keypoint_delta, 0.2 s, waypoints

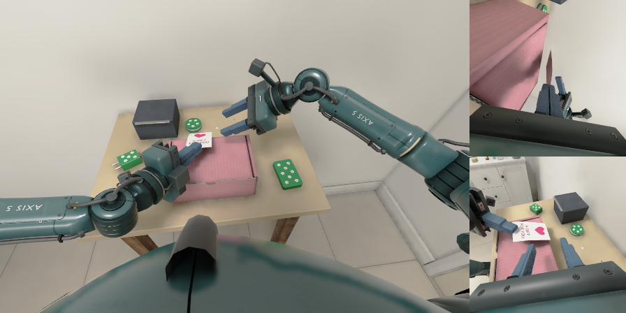R -18 352 407, -81 57 13, 4 -16 99, 49. L -89 366 331, 48 21 85, -3 -97 26, 0. Base. Head -8 50. Camera 496, 0 77 64, 100 0 0

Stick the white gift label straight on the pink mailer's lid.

R473504496500500501500500501 L522506482499505500499496502 B500500500
